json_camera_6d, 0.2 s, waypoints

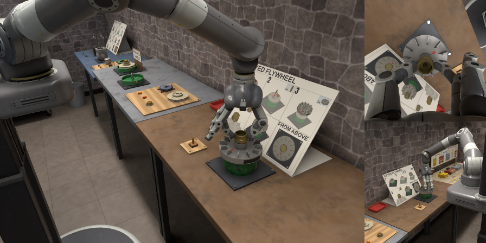R 189 38 900, 6 88 47, -97 -7 24, 37, tips 0 -31 175, 30 101 175, 0 29 178, -30 99 175. Base. Camera 606, -6 -88 -47
{"arm": {"position": [0.189, 0.038, 0.900], "rotation": [-0.243, 0.466, -0.851, -0.968, -0.065, 0.240], "gripper": 0.037, "thumb": [0.000, -0.031, 0.175], "index": [0.030, 0.101, 0.175], "middle": [0.000, 0.029, 0.178], "ring": [-0.030, 0.099, 0.175]}, "base": [0.000, 0.000, 0.000]}

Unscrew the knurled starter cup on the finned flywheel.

{"arm": {"position": [0.190, 0.038, 0.901], "rotation": [-0.232, 0.466, -0.854, -0.971, -0.060, 0.231], "gripper": 0.040, "thumb": [0.000, -0.034, 0.175], "index": [0.030, 0.102, 0.174], "middle": [0.000, 0.030, 0.178], "ring": [-0.030, 0.099, 0.175]}, "base": [0.000, 0.000, 0.000]}
